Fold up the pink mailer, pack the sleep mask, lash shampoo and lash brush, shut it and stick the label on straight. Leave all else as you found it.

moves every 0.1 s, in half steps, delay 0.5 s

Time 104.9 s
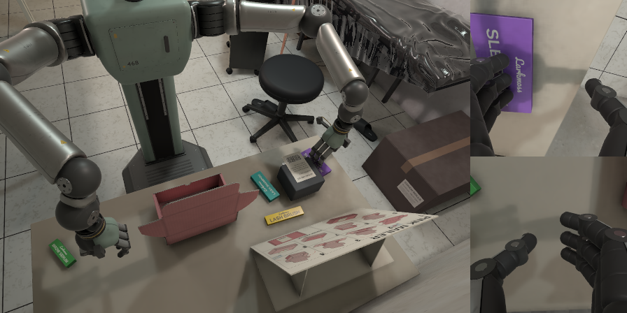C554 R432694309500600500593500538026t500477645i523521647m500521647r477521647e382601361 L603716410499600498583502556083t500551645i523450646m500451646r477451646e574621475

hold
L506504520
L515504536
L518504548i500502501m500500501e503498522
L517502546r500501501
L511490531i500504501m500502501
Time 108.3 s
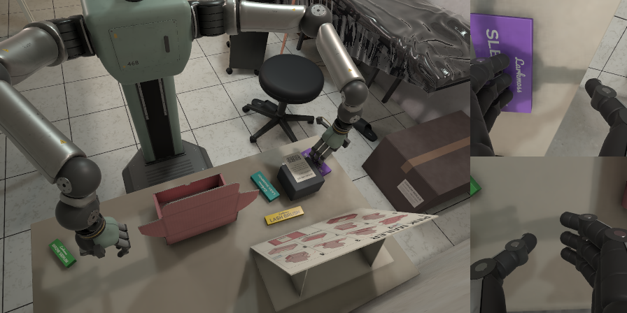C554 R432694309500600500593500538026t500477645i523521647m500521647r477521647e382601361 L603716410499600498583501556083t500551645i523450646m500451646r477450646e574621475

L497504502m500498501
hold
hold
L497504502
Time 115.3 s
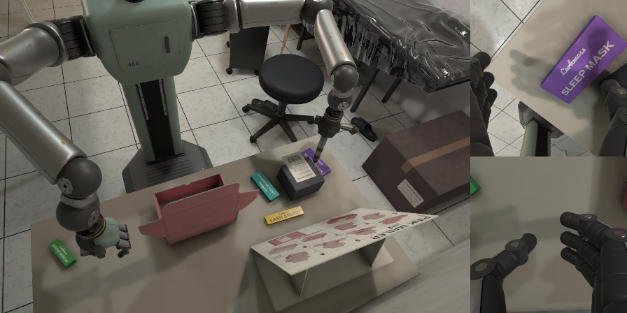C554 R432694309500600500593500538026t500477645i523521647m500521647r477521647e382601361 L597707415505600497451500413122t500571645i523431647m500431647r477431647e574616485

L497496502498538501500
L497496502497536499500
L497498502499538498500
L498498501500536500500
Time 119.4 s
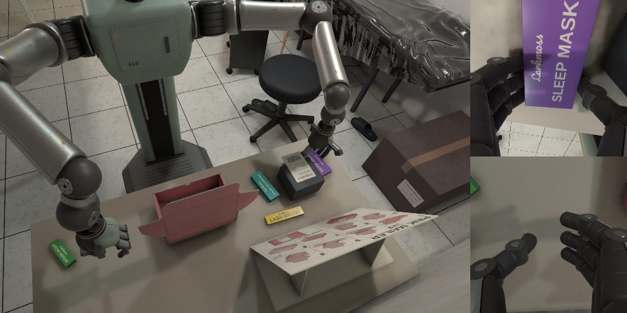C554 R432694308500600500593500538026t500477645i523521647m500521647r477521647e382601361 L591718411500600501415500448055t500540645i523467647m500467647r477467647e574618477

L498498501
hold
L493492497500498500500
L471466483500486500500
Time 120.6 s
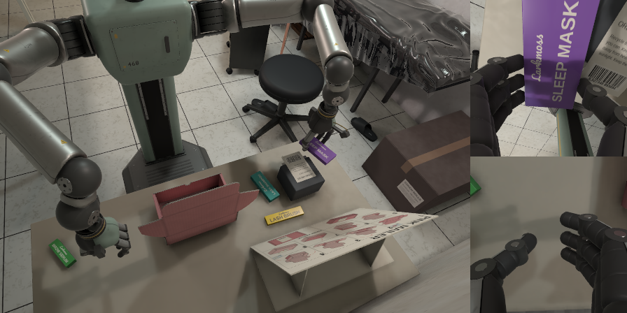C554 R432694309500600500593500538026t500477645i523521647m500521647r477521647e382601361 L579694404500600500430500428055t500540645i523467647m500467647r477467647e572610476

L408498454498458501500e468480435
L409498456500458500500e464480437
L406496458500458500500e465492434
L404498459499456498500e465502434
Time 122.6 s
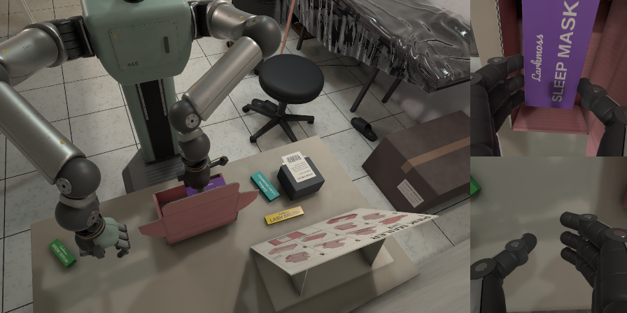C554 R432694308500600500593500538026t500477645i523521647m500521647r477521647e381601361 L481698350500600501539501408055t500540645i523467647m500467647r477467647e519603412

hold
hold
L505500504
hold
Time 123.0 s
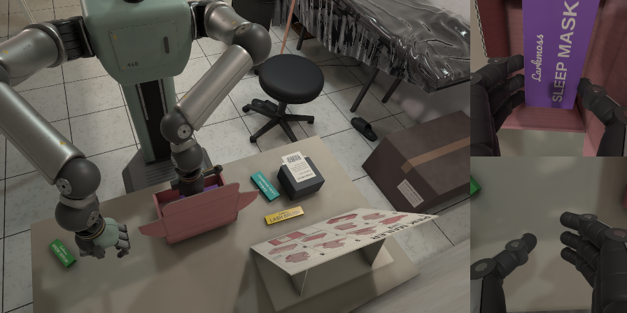C554 R432694309500600500593500538026t500477645i523521647m500521647r477521647e381601361 L481699349500600500539500408055t500540645i523467647m500467647r477467647e517604411

L502498503
hold
hold
L496518501
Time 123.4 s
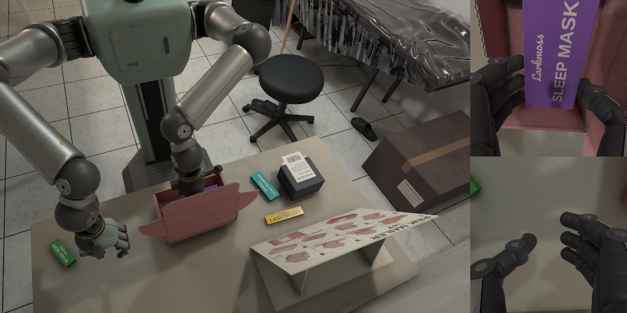C554 R432694308500600500593500538026t500477645i523521647m500521647r477521647e381601361 L481699349500600500539500408055t500540645i523467647m500467647r477467647e518604411

L492538498
L494556502
L498564501
L501562504
L501552504
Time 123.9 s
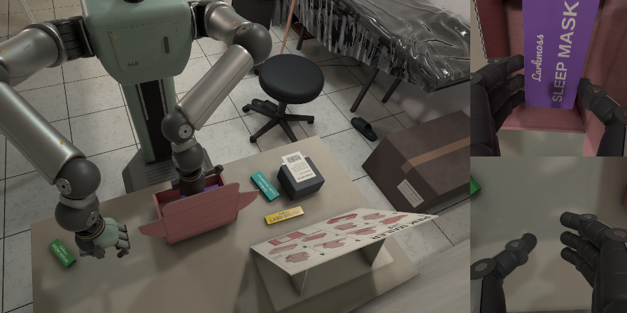C554 R432694308500600500593500538026t500477645i523521647m500521647r477521647e381601361 L481699349500600500539500408055t500540645i523467647m500467647r477467647e517605411

L501538504
L502524503t500493499i500504499m500504499r500503499
L501510502t500498500i500501500m500501500r500501500
Lt500501500i500499500m500499500r500499500
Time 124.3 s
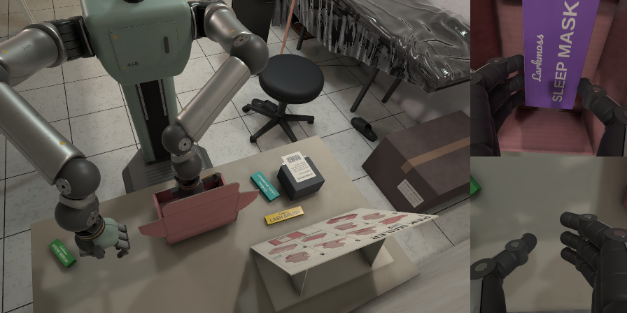C554 R432694308500600500593500538026t500477645i523521647m500521647r477521647e381601361 L480712348500600500539500408055t500540645i523467647m500467647r477467647e516613408

hold
Li500499500m500499500r500499500
Lt500501500i500498501m500498501r500498501
L501508504t500503500i500496501m500496501r500496501
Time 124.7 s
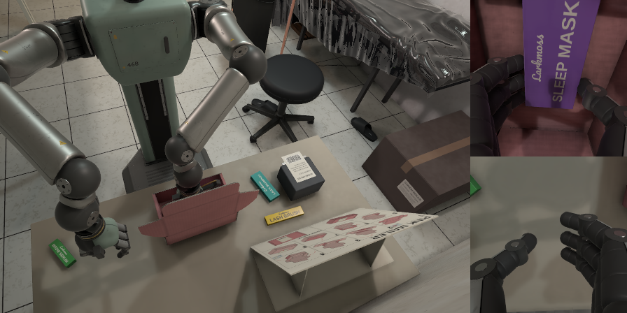C554 R432694309500600500593500538026t500477645i523521647m500521647r477521647e381601361 L480719349499600500539501408055t500541645i523467646m500467646r477467646e516617407

Lt500507500i500489501m500489501r500489501
Lt500508500i500486500m500486500r500486500
Lt500505500i500485500m500485500r500485500
Lt500502500i500487500m500487500r500487500
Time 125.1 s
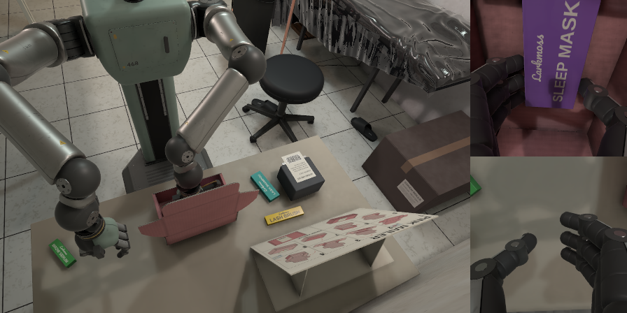C554 R432694309500600500593500538026t500477645i523521647m500521647r477521647e382601361 L480719348499600501539501408058t500542645i523466646m500466646r477466646e516617407

Lt500501500i500489500m500490500r500490500
L499504506
L499482506t500499500i500499500m500499500r500499500e496486501
L499462506t500494500i500506500m500505500r500505500e498474504
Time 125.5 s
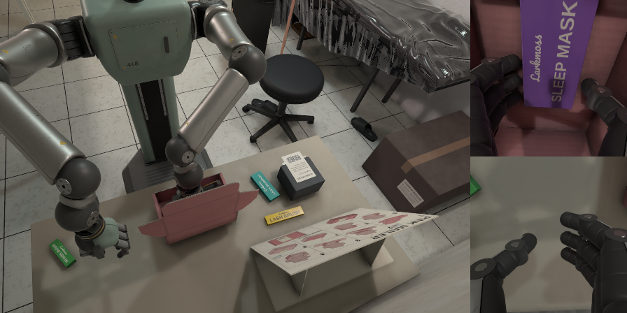C554 R432694308500600500593500538026t500477645i523521647m500521647r477521647e382601361 L480719348499600501539501408074t500548645i523456646m500456646r477456646e516617407

L499464503t500491499i500509500m500508500r500508500e498478504
Lt500491499i500508500m500508500r500508500
Lt500502500i500501500m500501500r500501500
Lm500499500r500499500
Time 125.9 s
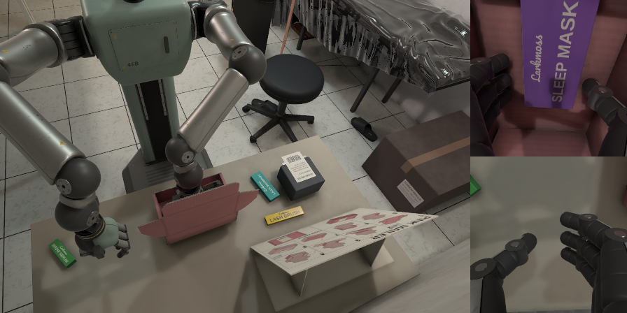C554 R432694308500600500593500538026t500477645i523521647m500521647r477521647e381601361 L480718349499600501539501408081t500548645i523449646m500450646r477450646e516615407

hold
L502492503
L502460503
L502428506t500502500i500499500m500499500r500499500
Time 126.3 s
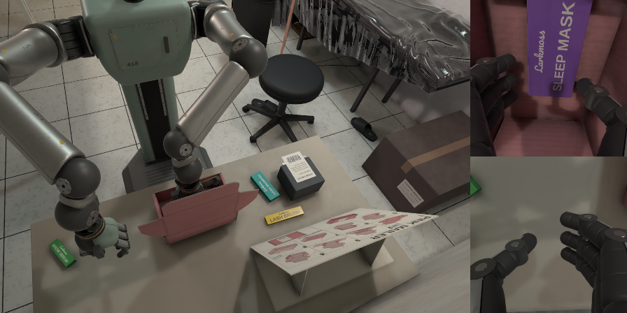C554 R432694308500600500593500538026t500477645i523521647m500521647r477521647e381601361 L480714349500600500539500408067t500542645i523457646m500457646r477457646e516612408

L509418523t500505500i500495500m500495500r500495500
L518428544t500508500i500492500m500492500r500492500
L541450559500496500500t500511500i500490500m500489500r500490500
L564474568500488500500t500511500i500490500m500489500r500490500
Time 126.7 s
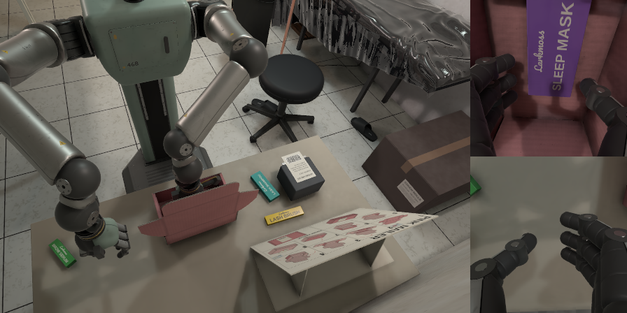C554 R432694308500600500593500538026t500477645i523521647m500521647r477521647e381601361 L480710349499600500539500408072t500545645i523456646m500456646r477456646e517610409

L576492555500466500500m500493500
L579498538500444500500i500496500r500496500e558500538
L571500526503430501500e539492532
L561498519501424502500e531500525
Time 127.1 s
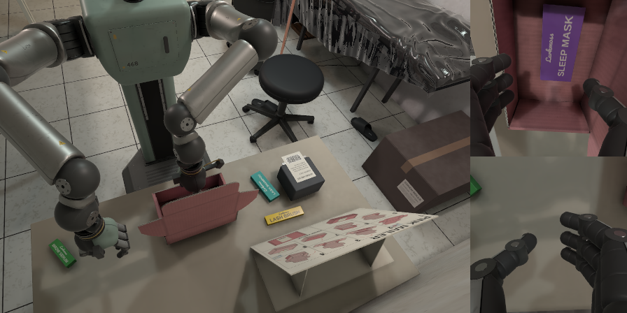C554 R432694308500600500593500538026t500477645i523521647m500521647r477521647e381601361 L485695357500600499540499408086t500552645i523449646m500449646r477449646e525600416

L562498516500420500500e536512524
L565500516500420500500e534512525
L569500516500418500500e525498526
L567500517499420498500e525500526
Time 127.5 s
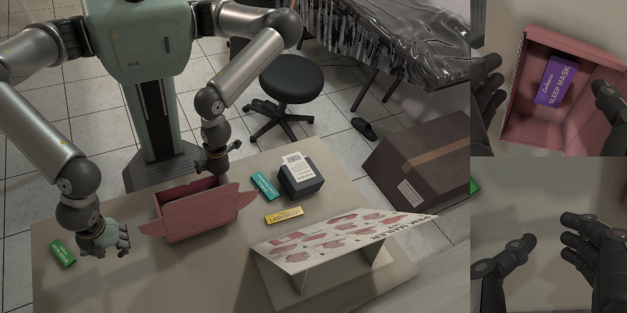C554 R432694308500600500593500538026t500477645i523521647m500521647r477521647e381601361 L501694366500600500571500429099t500559645i523442647m500442646r477442646e539599426

L565508516499422498500e529518521
L563524515500422500500e532532519
L560554513500426500500e528546510
L551574511500438500500e520550501
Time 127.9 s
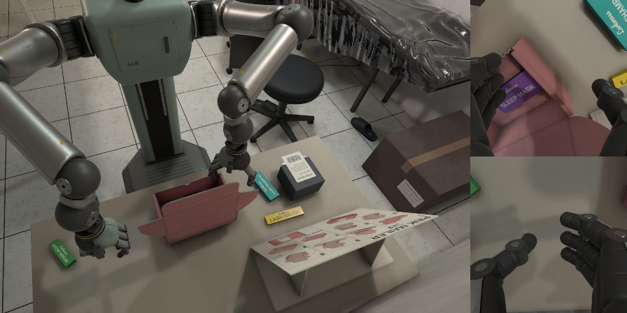C554 R432694308500600500593500538026t500477645i523521647m500521647r477521647e381601361 L515694369499600500599501484100t500560645i523442647m500442646r477442646e547599433

L529550507500464500500e511534498
L508516504
L498498504
hold
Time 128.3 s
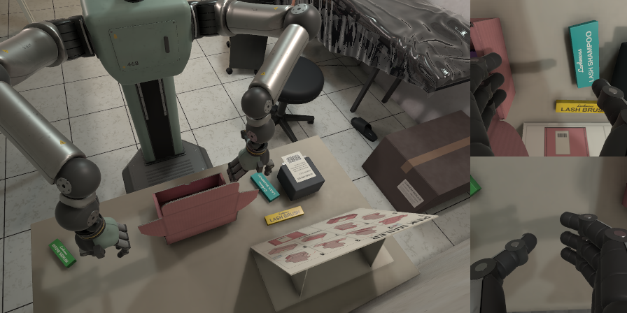C554 R432694309500600500593500538026t500477645i523521647m500521647r477521647e381601361 L531703372500600500589500546100t500560645i523442647m500442646r477442646e554606438

hold
hold
hold
L497498499
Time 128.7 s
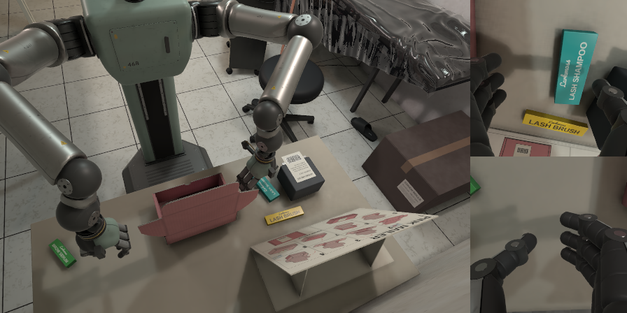C554 R432694309500600500593500538026t500477645i523521647m500521647r477521647e381601361 L533708372500600500583500555100t500560645i523442647m500442646r477442646e556610438

hold
L497498502
hold
hold
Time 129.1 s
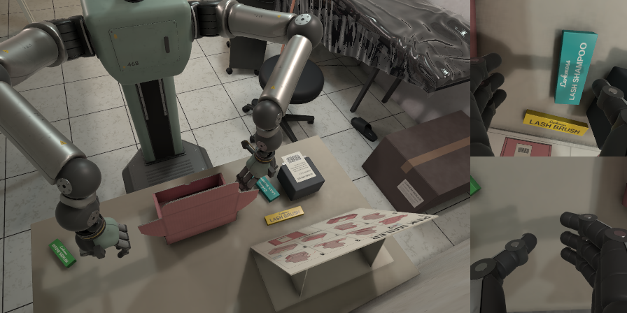C554 R432694308500600500593500538026t500477645i523521647m500521647r477521647e381601361 L533707372500600500583500555100t500560645i523442647m500442646r477442646e556610438

L517518510500498500500t500498500i500501500m500501500r500501500
L530536518t500494500i500503500m500503500r500503500
L522540514t500498500i500502500m500502500r500502500
L509536506t500498500
L499532503t500495501i500503501m500503501r500503501
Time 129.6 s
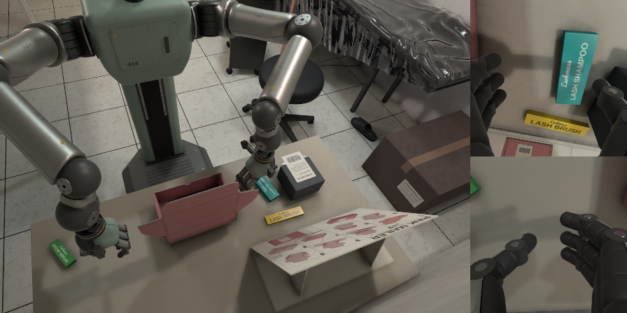C554 R432694309500600500593500538026t500477645i523521647m500521647r477521647e381601361 L533707372500600500583500555100t500560645i523442647m500442646r477442646e556610438

L497530502t500501500i500501500m500501500r500501500
L498516501t500501500
Lm500499500r500499500
L499502503t500498500i500503500m500503500r500503500
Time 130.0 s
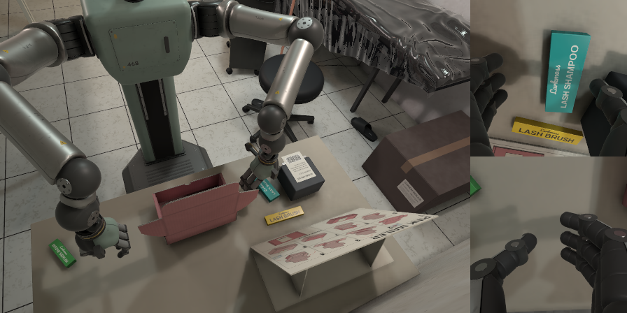C554 R432694309500600500593500538026t500477645i523521647m500521647r477521647e381601361 L538716374500600500583500556095t500557645i523444646m500444646r477444646e558614439

L501502502t500494500i500506500m500507500r500507500
Lt500491500i500510500m500510500r500510500
L501502504t500489500i500512500m500512500r500512500
Li500513500m500513500r500512500
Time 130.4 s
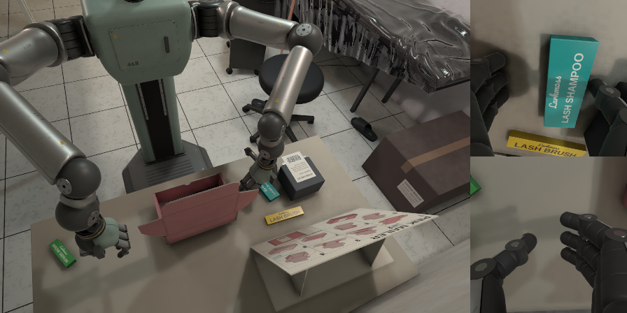C554 R432694309500600500593500538026t500477645i523521647m500521647r477521647e381601361 L537719374500600500583501556093t500556645i523445647m500445647r477445647e559617439

Lt500493500i500512500m500512500r500512500
Lt500494499i500512500m500512500r500512500
Lt500493499i500512500m500512500r500512500
Lt500492500i500512500m500512500r500512500
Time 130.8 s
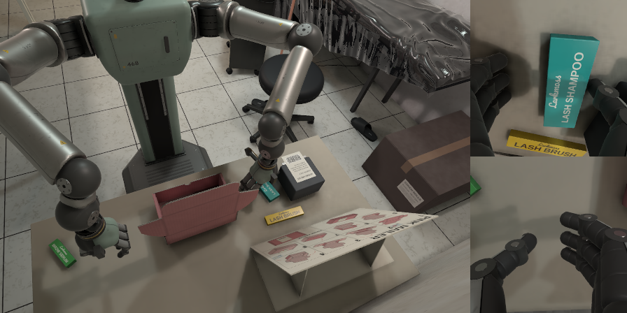C554 R432694309500600500593500538026t500477645i523521647m500521647r477521647e381601361 L537719374499600499583501556082t500551645i523451646m500451646r477451646e559617439

Lt500491500i500511500m500510500r500510500
Lt500489500i500505500m500505500r500505500
Lt500488500i500504500m500504500r500504500
Lt500498500i500500501m500501500r500501500
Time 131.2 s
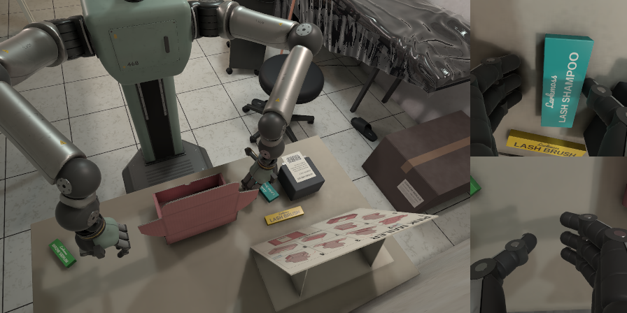C554 R432694309500600500593500538026t500477645i523521647m500521647r477521647e381601361 L537719374499600499583501556059t500543645i523466646m500466646r477466646e559617439

Lt500498500i500503500m500502500r500502500
Lt500496498i500505499m500504499r500504499
Lt500493498m500505499
Li500505499m500504499
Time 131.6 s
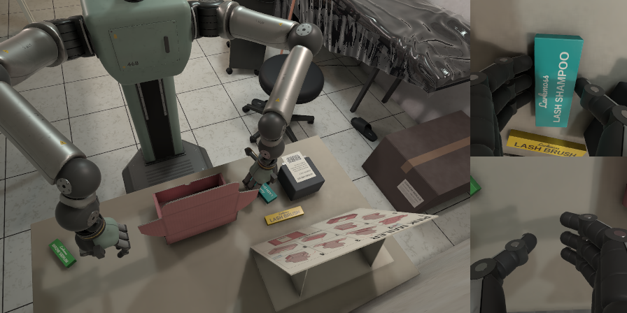C554 R432694309500600500593500538026t500477645i523521647m500521647r477521647e381601361 L537719374499600499583501556043t500535645i523474646m500474646r477474646e559617439

Lt500493498i500506499m500505499r500505499
L503502505t500493499
hold
hold
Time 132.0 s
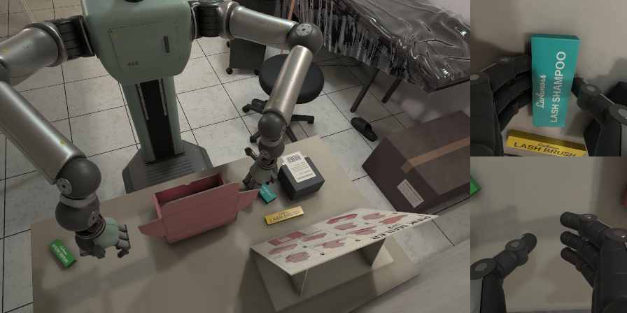C554 R432694309500600500593500538026t500477645i523521647m500521647r477521647e381601361 L537719374499600500583501556039t500532644i523475646m500475646r477476646e559617439

L502502506
hold
L503504505
hold
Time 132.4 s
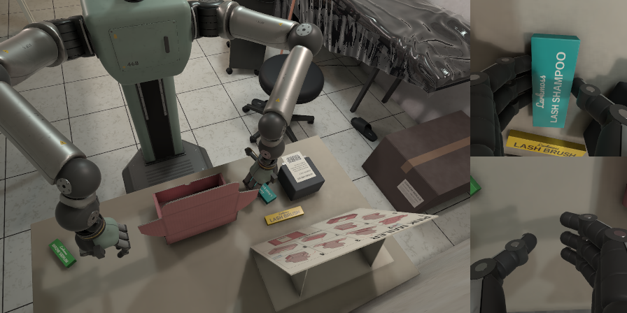C554 R432694309500600500593500538026t500477645i523521647m500521647r477521647e381601361 L538719374499600500583501556039t500532644i523476646m500476646r477477646e559617439

L503504505
hold
L503504505
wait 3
L502468506
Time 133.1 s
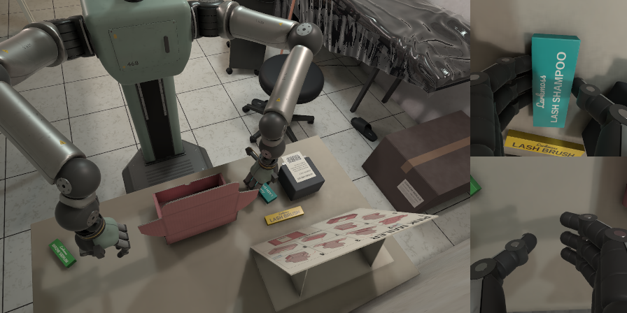C554 R432694309500600500593500538026t500477645i523521647m500521647r477521647e381601361 L538719375499600500583501556038t500532644i523476646m500476646r477477646e559617439

L499434506501502497500e495462506
L484412501499518498500e489448505
L468406503500538500500e484446501
L452418501500556500500e477448494
L446436498502570499500e471454486
L446466491502572499500
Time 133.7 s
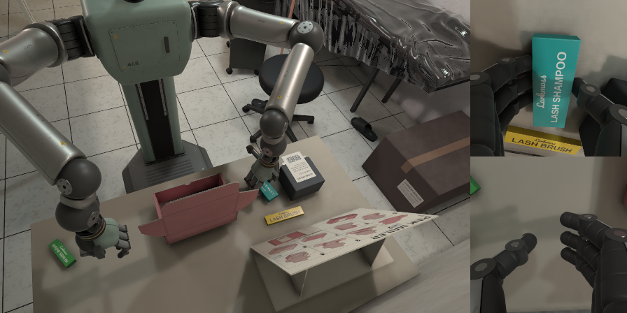C554 R432694308500600500593500538026t500477645i523521647m500521647r477521647e382601361 L539713375500600500583500555038t500533645i523476646m500476646r477477646e559613441

L444486485501574502500
L445496480501574502500
L446498478500574500500
L448498480500574500500e458486463
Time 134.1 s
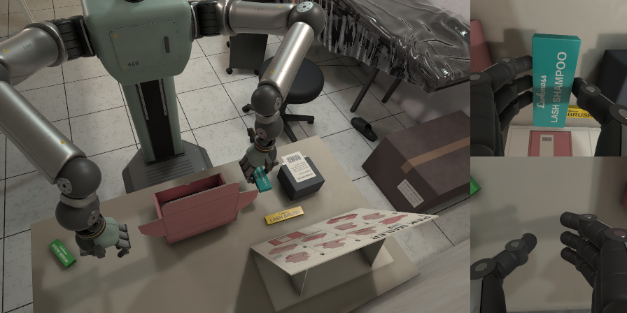C554 R432694309500600500593500538026t500477645i523521647m500521647r477521647e381601361 L529696375500600499598500519038t500533645i523476646m500476646r477477646e555601441

L450498481500572500500e457484466
L446498478500572500500e455488466
L439498474498572501500e450492462
L427498468498564501500e439494457
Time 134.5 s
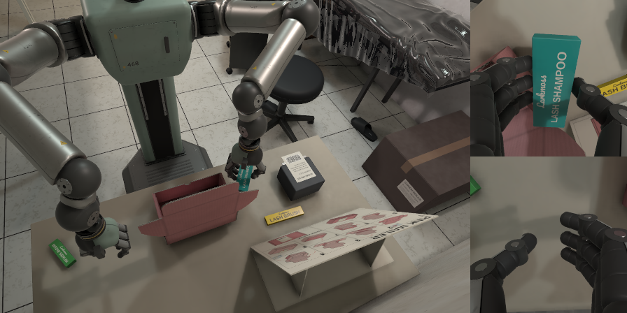C554 R432694308500600500593500538026t500477645i523521647m500521647r477521647e382601361 L517694370500600500593500463038t500533645i523476646m500476646r477477646e548598434

L423500458500550500500
L425514447500528500500
L439526443
L465518463
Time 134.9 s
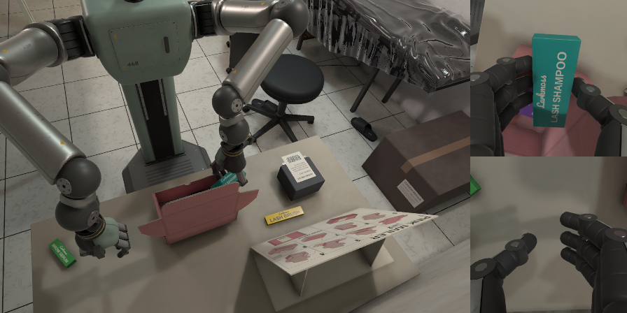C554 R432694309500600500593500538026t500477645i523521647m500521647r477521647e381601361 L503694364500600500555500416038t500533645i523476646m500476646r477477646e538595427

L490504490498500501500
L502498503
hold
hold
